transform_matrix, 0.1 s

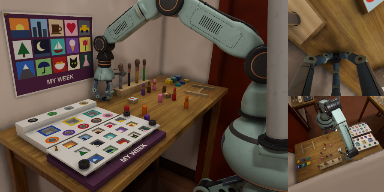R 596 75 16, 2 0 -100, -35 94 -1, 21, tips 0 -18 147, 17 9 147, -15 9 147. Base. Camera -95 795 370, 51 -79 -33, -83 -55 4
matrix: -0.938 -0.347 0.021 0.596 -0.347 0.938 0.002 0.075 -0.020 -0.005 -1.000 0.016; gripper: 0.021; thumb: 0.000 -0.018 0.147; index: 0.017 0.009 0.147; middle: -0.015 0.009 0.147
base: 0.000 0.000 0.000

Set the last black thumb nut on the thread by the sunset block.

matrix: -0.938 -0.347 0.021 0.596 -0.347 0.938 0.002 0.075 -0.020 -0.005 -1.000 0.022; gripper: 0.006; thumb: 0.000 -0.010 0.143; index: 0.007 0.005 0.142; middle: -0.006 0.003 0.142
